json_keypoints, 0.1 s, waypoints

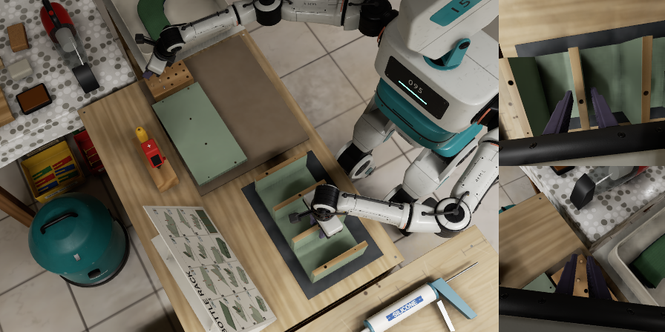R 587 -716 96, 28 -42 -86, -84 -55 0, 20. L 542 64 93, 0 0 -100, -20 -98 0, 37. Base. Camera 937 314 1628, -22 -32 -92, -75 66 -5
{"right": {"points": [553.5, -665.8, 199.8, 603.2, -705.5, 96.2, 570.1, -727.2, 96.2]}, "left": {"points": [541.6, 63.9, 213.4, 535.7, 36.1, 93.4, 547.3, 91.7, 93.4]}, "base": [0.0, 0.0, 0.000]}

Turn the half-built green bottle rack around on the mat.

{"right": {"points": [554.0, -665.2, 200.7, 603.6, -704.9, 97.0, 570.5, -726.6, 97.0]}, "left": {"points": [541.2, 64.0, 207.8, 535.2, 36.3, 87.8, 547.4, 91.8, 87.8]}, "base": [-0.5, 0.0, 0.000]}
